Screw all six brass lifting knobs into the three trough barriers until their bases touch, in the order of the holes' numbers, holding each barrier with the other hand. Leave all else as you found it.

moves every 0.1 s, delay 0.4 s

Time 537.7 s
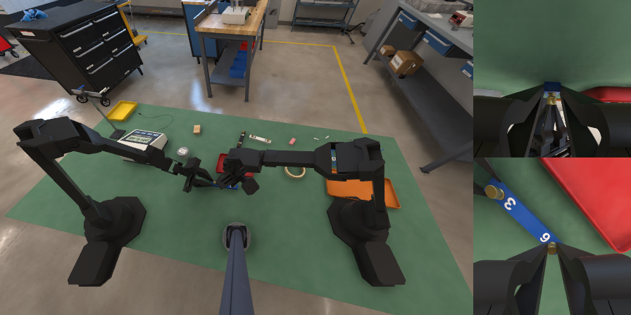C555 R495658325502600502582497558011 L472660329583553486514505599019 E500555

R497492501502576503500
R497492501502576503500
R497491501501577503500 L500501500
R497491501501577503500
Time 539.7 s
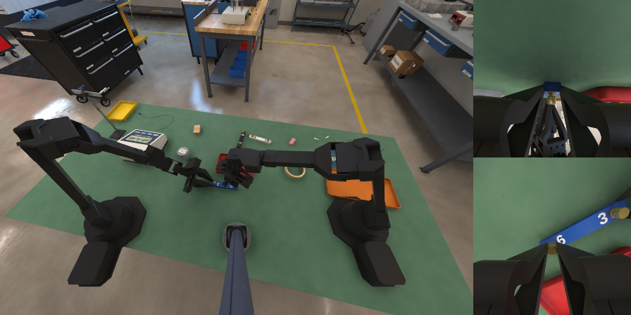C555 R495658325502600502424501566011 L472660329583553485514505599019 E500555

hold
R497491502501500502500
R497491502500477502500
R497491502500452501500
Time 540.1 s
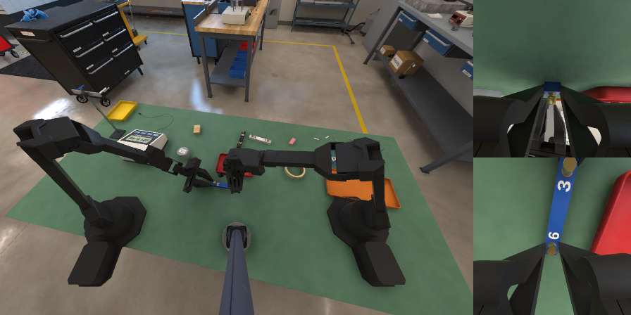C555 R495658325502600502496498600020 L472660329583553485514505599019 E500555

R497491502500433501500
R497491502500426501500
R496491502500424501500
R497491502500424501500
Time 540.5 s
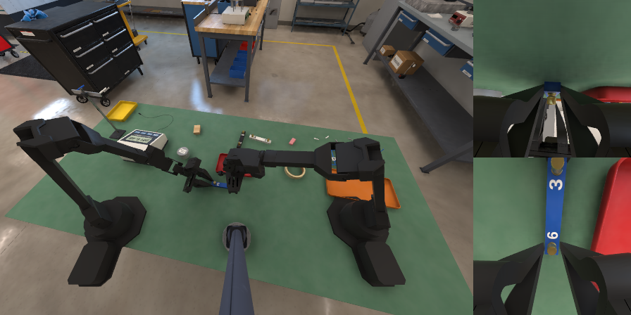C555 R495658325502600502498498600021 L472660329583553485514505599019 E500555

R497491502500424501500
R497491502500423500500
R497491501500423500500
R497491501500423500500
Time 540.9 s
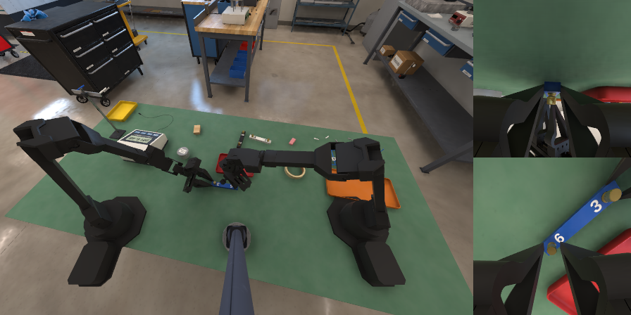C555 R495658325502600502426501567021 L472660329583553485514505599019 E500555

R496491501499423500500
R496491501499423501500
R496491501499423501500
R495491501499424501500
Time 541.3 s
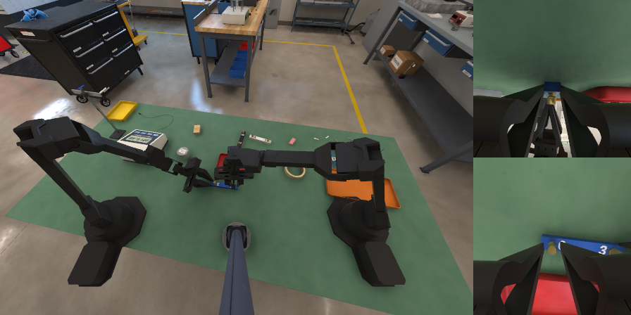C555 R495658325502600502401503485021 L472660329583553485514505599019 E500555

R495491501500423501500
R495491501500423501500
R495491501500423501500
R495491501500423501500
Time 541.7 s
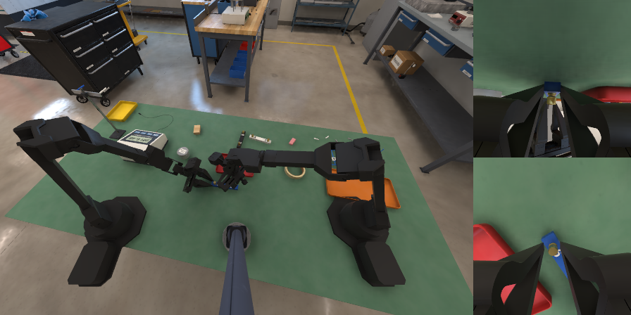C555 R496658325503600502450503413021 L472660329583553485514505599019 E500555

R496491501500423501500
R496491501499423501500
R496491500499423501500
R496491500499423501500
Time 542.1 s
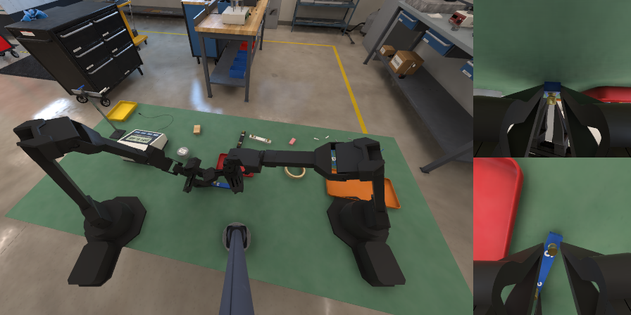C555 R496658325503600502537501407021 L472660329583553485514505599019 E500555

R497491501500423501500
R497491501500423501500
R497491501500423501500
R498490501500428500500
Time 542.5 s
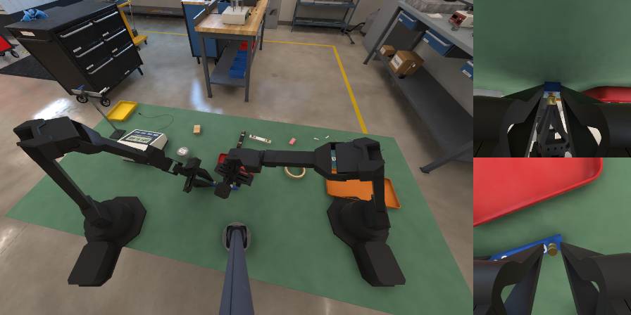C555 R495658325502600502596498471021 L472660329583553485514505599019 E500555

R498490501500449501500
R498490501500472501500
hold
hold
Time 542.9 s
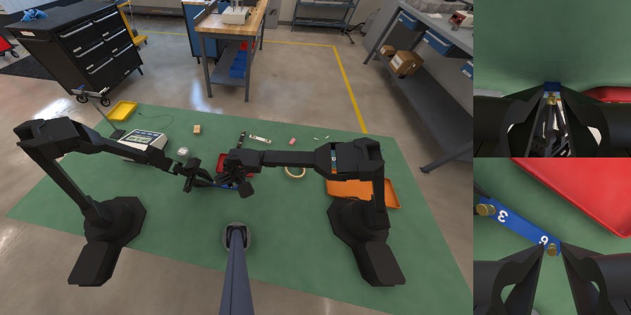C555 R495658325502600502582497557021 L472660329583553485514505599019 E500555

R496490501501499503479
hold
hold
R497490502
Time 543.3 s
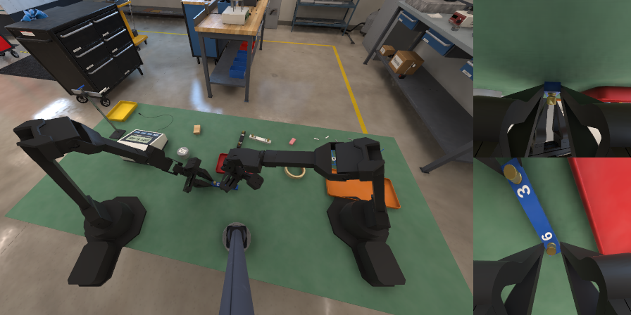C555 R496658325503600502550497587021 L472660329583553485514505599019 E500555

R497490502501504503500
R497490502501524503500
R497490502501549503500
R497490502501567504500
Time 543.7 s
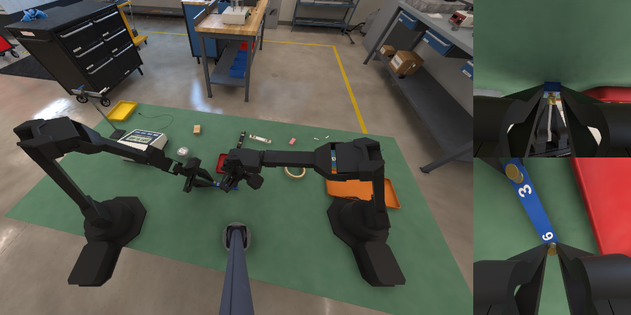C555 R495658325502600502549497587011 L472660329583553486514505599019 E500555

R496491502502575504500
R496491502502577504500
R496491501502577504500
R496491501502576504500
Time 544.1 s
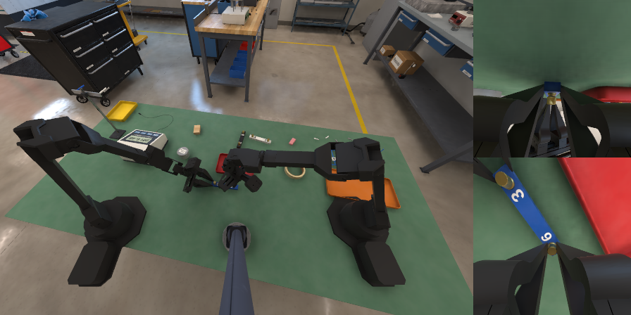C555 R495658325502600502567497574011 L472660329583553486514505599019 E500555

R497491501502577504500
R497491501502577504500
R497491501502577504500
R497491501502577503500
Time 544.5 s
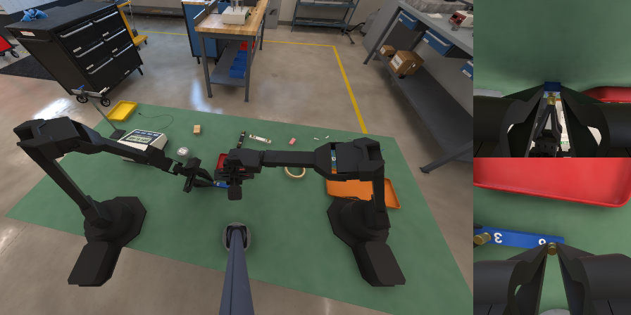C555 R495658325502600502600498495011 L472660329583553486514505599019 E500555

R497491501502576503500
R497491501502577503500
R496491501501576503500
R496491501501577503500
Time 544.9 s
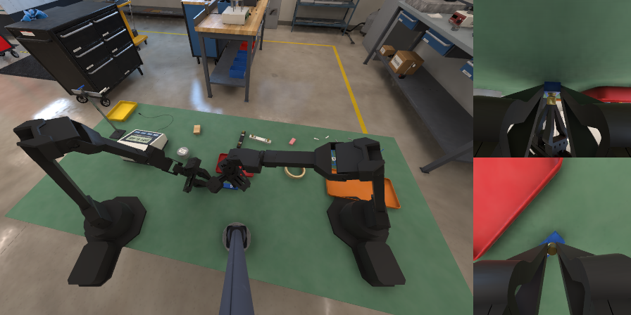C555 R495658325502600502558500419011 L472660329583553486514505599019 E500555

R496491501501577504500
R496491501502577504500
R496491501502577504500
R496491501502577504500
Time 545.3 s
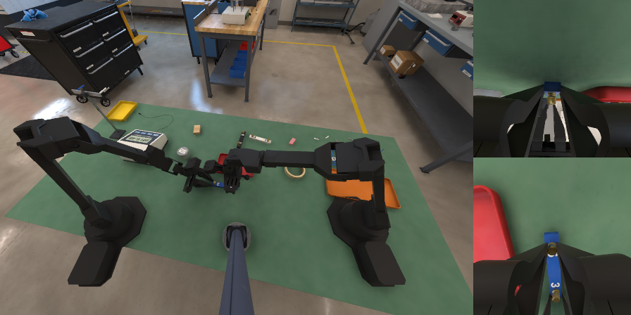C555 R495658325502600502473502404011 L472660329583553486514505599019 E500555

R496491501502577504500
R496491501502576504500
R496491501502577504500
R496491501502577504500
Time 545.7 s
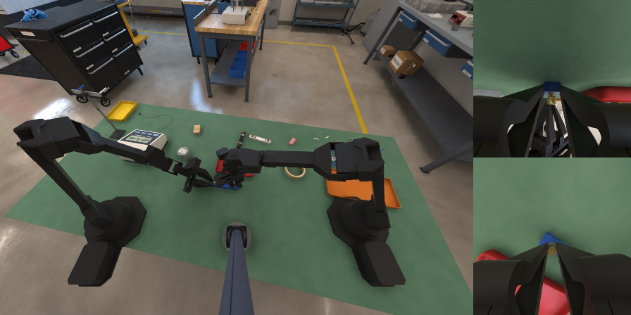C555 R495658325502600502408503461011 L472660329583553485514505599019 E500555

R496491501502577504500
R496491501502576504500
R496491501502572504510
R496491501501552504500
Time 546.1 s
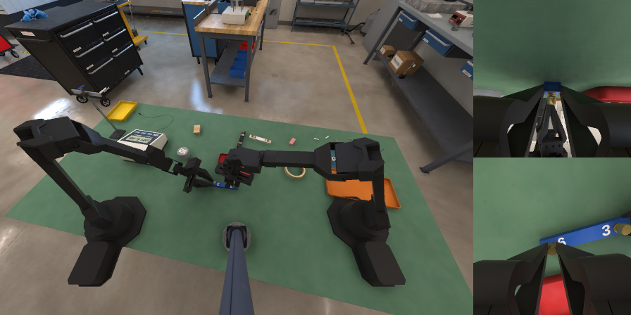C555 R495658325503600502412501547011 L472660329583553486514505599019 E500555

R496491501501528503500
hold
R497491501501499502500
R497491501500476502500
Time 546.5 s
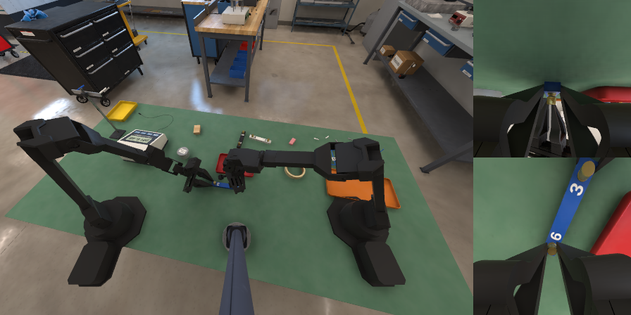C555 R495658325503600502481499598016 L472660329583553486514505599019 E500555

R496490501500452501500
R496490501500433501500
R496491501499426501500
R495491502499423501500
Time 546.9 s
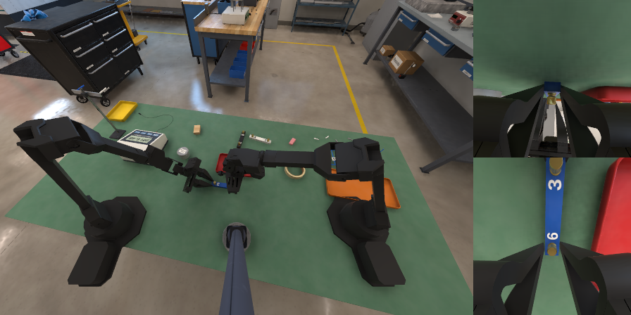C555 R495658325502600502504498600021 L472660329583553486514505599019 E500555

R495491502499423501500
R495491502500423501500
R495491502500424501500
R495491502500424501500
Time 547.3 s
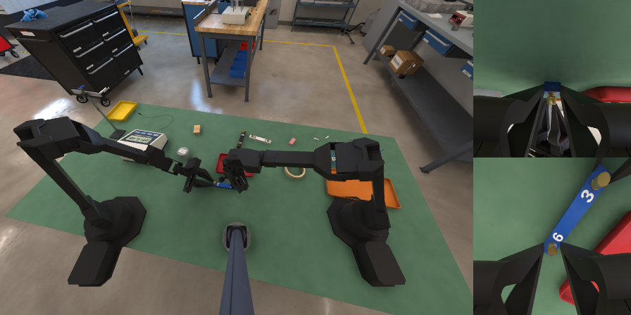C555 R495658325503600502443500582021 L472660329583553486514505599019 E500555

R495491502500423501500
R496490502499423501500
R496490502499423501500
R496491501499423501500
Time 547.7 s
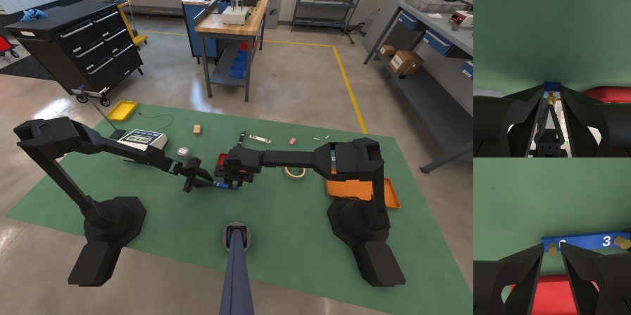C555 R496658325503600501400503507021 L472660329583553486514505599019 E500555

R495491502500423501500
R495491502500424501500
R496491502500423501500
R496491501499423501500
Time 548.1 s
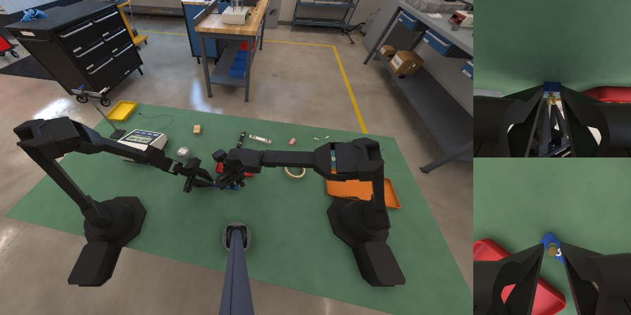C555 R496658325503600502433503426021 L472660329583553486514505599019 E500555

R496491501499423501500
R496491501499423501500
R496491501499423501500
R496491501500423501500
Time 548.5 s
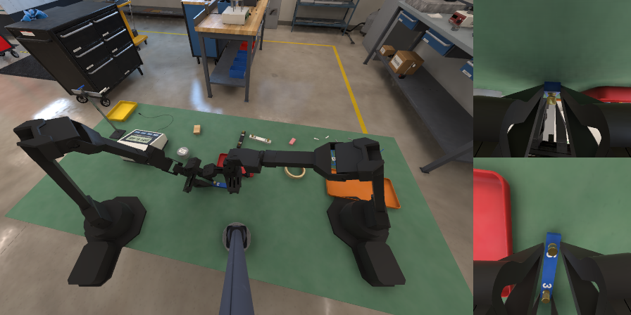C555 R496658325503600502515502401021 L472660329583553486514505599019 E500555

R496490501500423501500
R496491501500423501500
R497491501499423501500
R497491501499423501500
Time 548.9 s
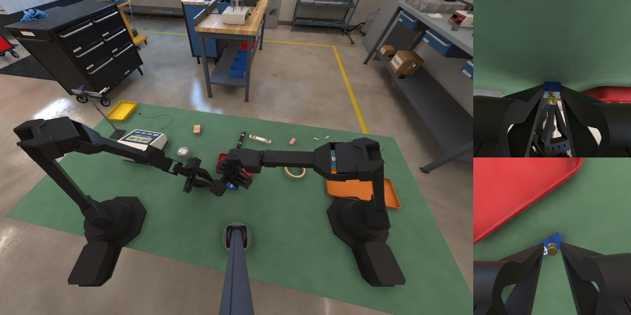C555 R495658325503600502587499450021 L472660329583553486514505599019 E500555

R497491501499428501500
R497491501500449501500
hold
R497491502501490502500
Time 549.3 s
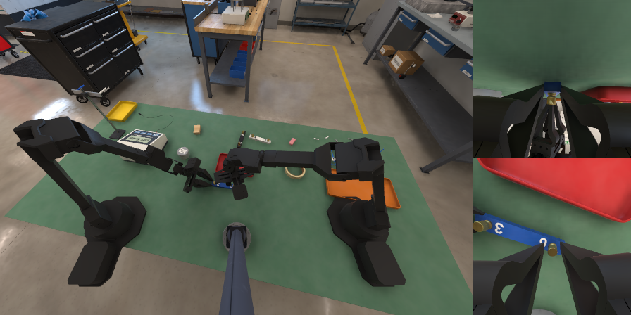C555 R495658325502600502593497537021 L472660329583553486514505599019 E500555

hold
hold
R497491501501499502479
hold
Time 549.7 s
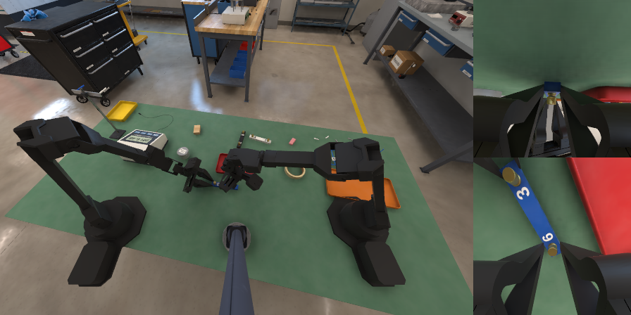C555 R495658325502600502551498586021 L472660329583553486514505599019 E500555

hold
hold
R497491501500503502500
R497491501501524503500
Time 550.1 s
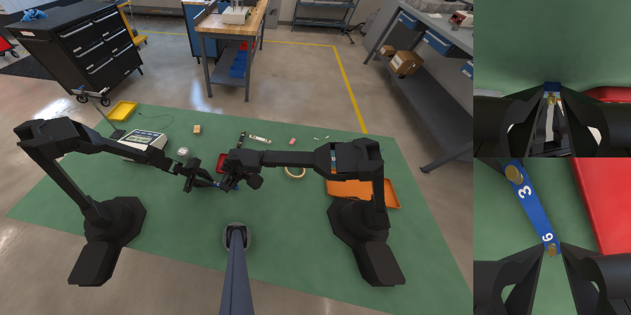C555 R495658325502600502549497587020 L472660329583553486514505599019 E500555

R497491501501549503500
R497491501501567504500
R497491500501574504500
R497491500501576504500
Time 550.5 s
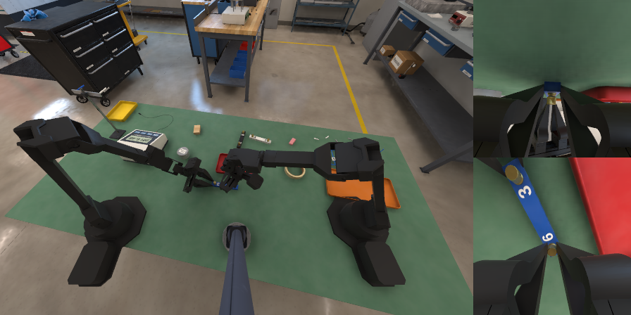C555 R495658325502600502549497587011 L472660329583553486514505599019 E500555

R497491500502577504500
R496491500502577504500
R496491500502577504500
R496491500502577504500
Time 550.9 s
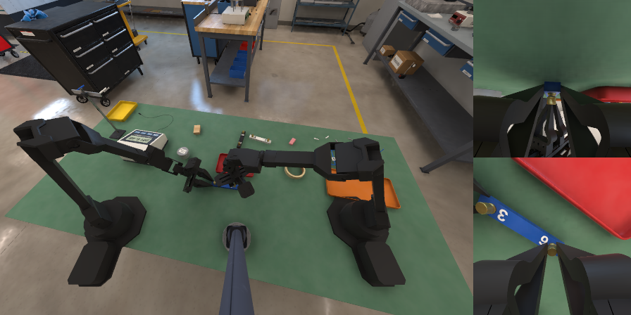C555 R495658325502600502592497539011 L472660329583553486514505599019 E500555

R496491500502576504500
R495491500502576504500
R495491500502576504500
R495491500502577504500
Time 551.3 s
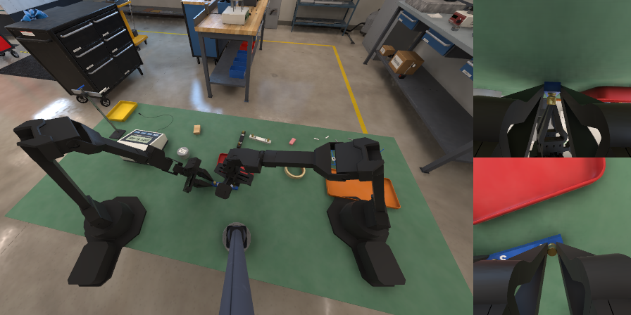C555 R495658325503600502588499452011 L472660329583553486514505599019 E500555

R495491501502577504500
R495491501502577504500
R495491501502577504500
R495491501502578504500
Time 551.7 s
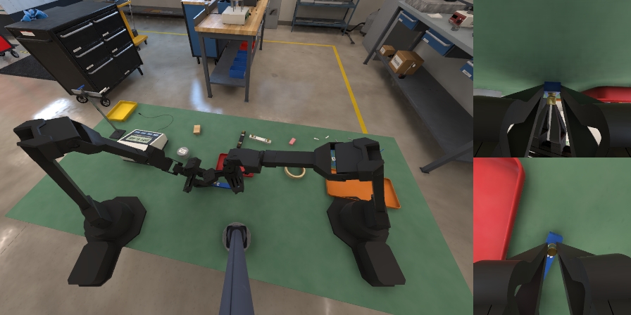C555 R496658325503600502518501402011 L472660329583553486514505599019 E500555

R495491502502577504500
R495491502502577504500
R495491502502577504500
R496491502502577504500
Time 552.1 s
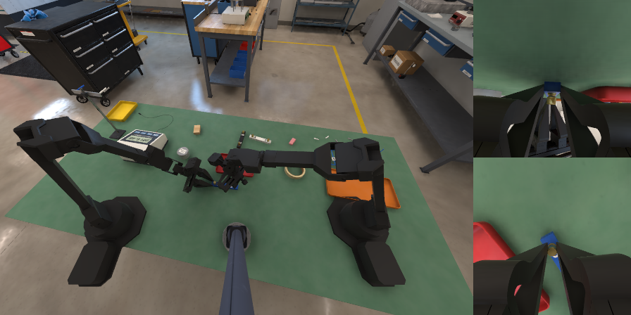C555 R496658325503600502435503424011 L472660329583553486514505599019 E500555

R496491502502577504500
R496491502502577504500
R496491502502577504500
R496491502502577504500
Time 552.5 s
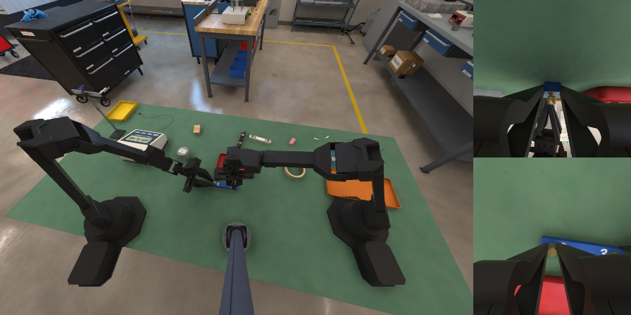C555 R495658325503600501400502505011 L472660329583553486514505599019 E500555

R497491502502573504510
R497491502501552503500
R497491501501528503500
R497491501
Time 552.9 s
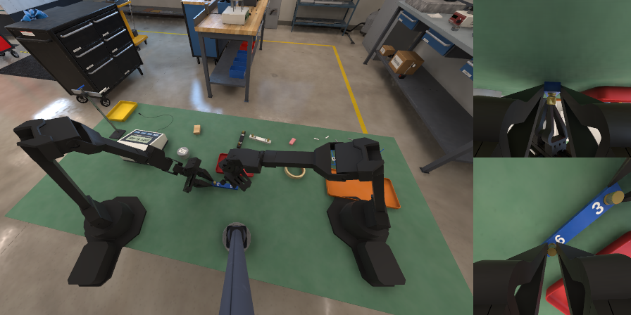C555 R495658325502600502441500581011 L472660329583553486514505599019 E500555

R497491501500499502500
R497491501500477502500
R497491501500452501500
R497491502500433501500
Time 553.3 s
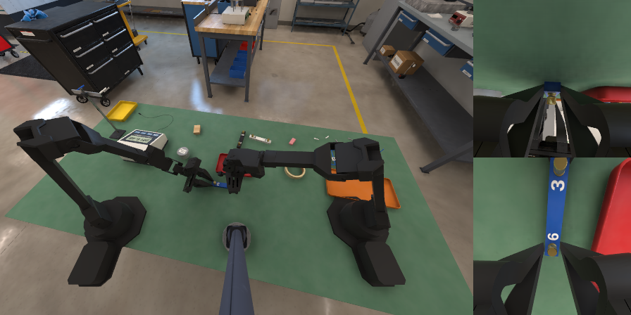C555 R495658325502600502502498600021 L472660329583553486514505599019 E500555

R497491502500426501500
R497491502500424500500
R497491502500423500500
R497491502500423500500
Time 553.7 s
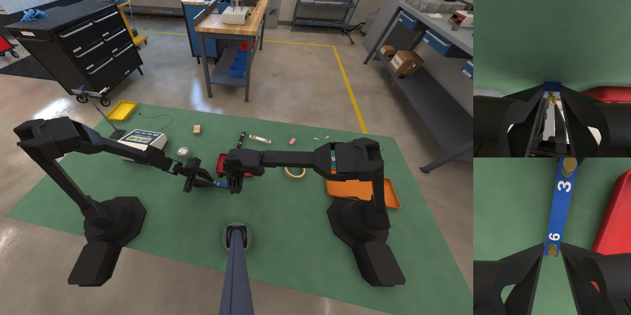C555 R495658325502600502482499598021 L472660329583553486514505599019 E500555

R497491502499423501500
R496491501499423501500
R496491501499423501500
R496491502500424501500
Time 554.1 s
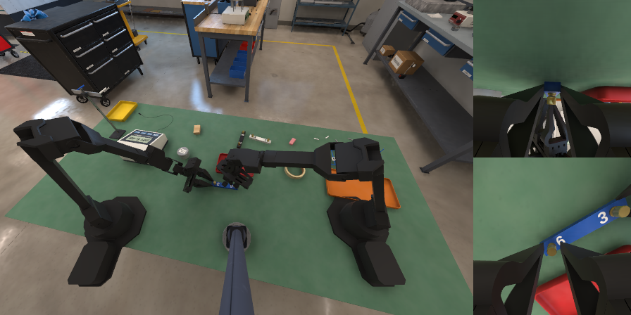C555 R495658325502600502413501550021 L472660329583553486514505599019 E500555

R496491502500424501500
R496491501500424501500
R496491501500423501500
R496491501500423501500
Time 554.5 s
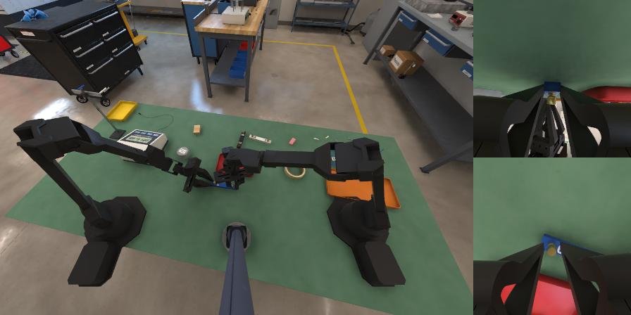C555 R495659325502600502407503463021 L472660329583553486514505599019 E500555

R496491501500423500500
R497491501500423500500
R497491501500423500500
R496491501499423501500
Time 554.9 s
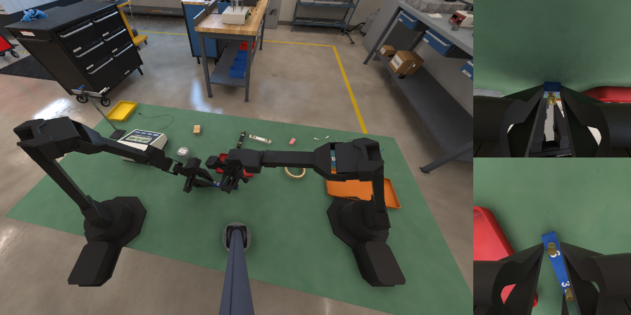C555 R495659325502600502471502404021 L472660329583553486514505599019 E500555

R496491501499423501500
R496491501499423501500
R496491501500423501500
R496491501500423501500
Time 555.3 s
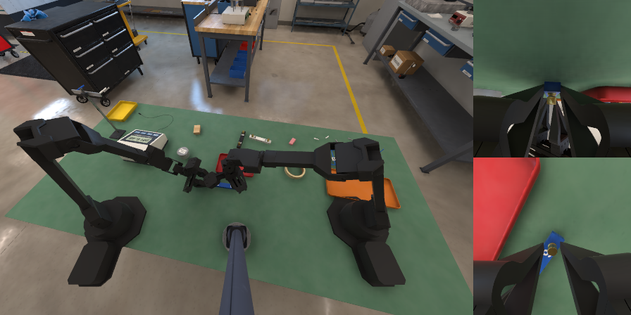C555 R495659325503600502556500417021 L472660329583553486514505599019 E500555

R496491501500424501500
R497491501499423501500
R497491501499427500500
R497491501500448501500
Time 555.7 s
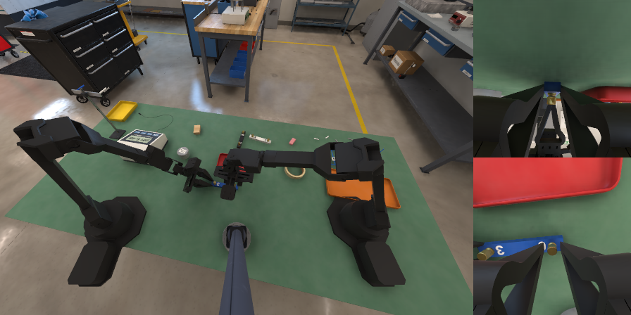C555 R495659325502600502600498493021 L472660329583553486514505599019 E500555

hold
hold
hold
R497491501501498502479
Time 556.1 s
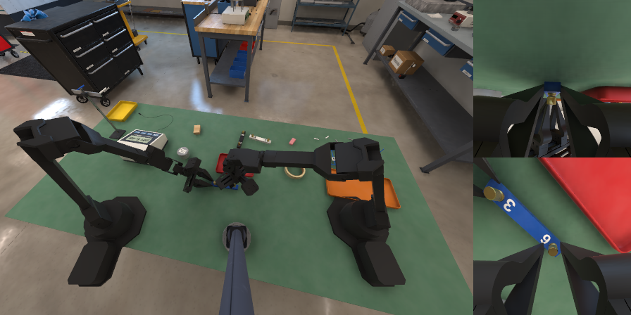C555 R495659325502600502568497573021 L472660329583553486514505599019 E500555

hold
hold
hold
R497491501500504502500
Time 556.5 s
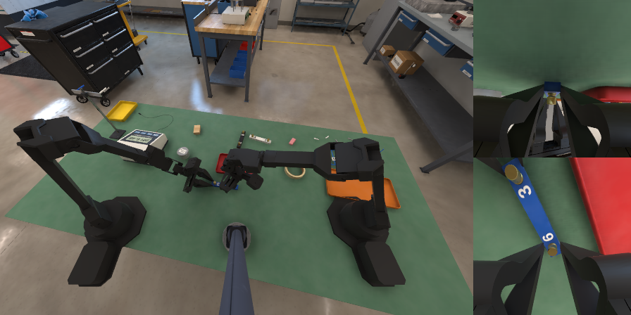C555 R495659325502600502550497587021 L472660329583553486514505599019 E500555

R497491501501524503500
R497491501501549503500
R497491500501567504500
R497491500501575504500
